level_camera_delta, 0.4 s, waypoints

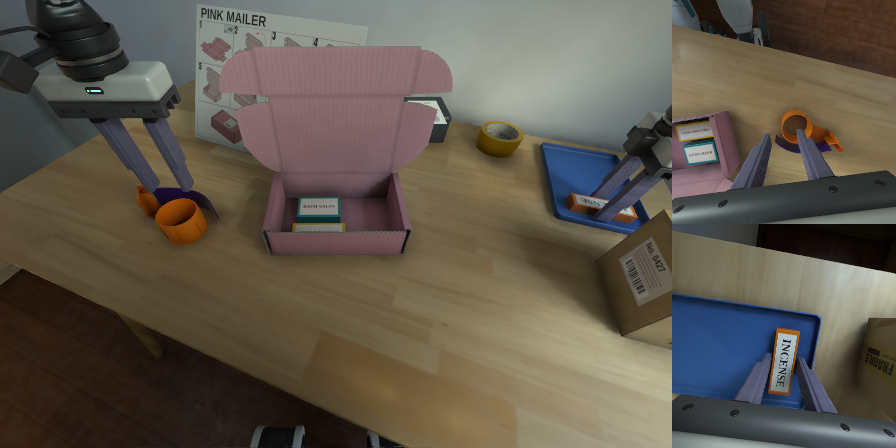R 539 403 387, 0 100 0, -34 0 -94, 43. L -264 288 329, 0 100 0, -100 0 0, 44. Base. Head 0 50. Camera 424, 0 77 64, 100 0 0

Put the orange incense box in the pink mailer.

R500500500500500500494 L500500500501501501499 B499500500
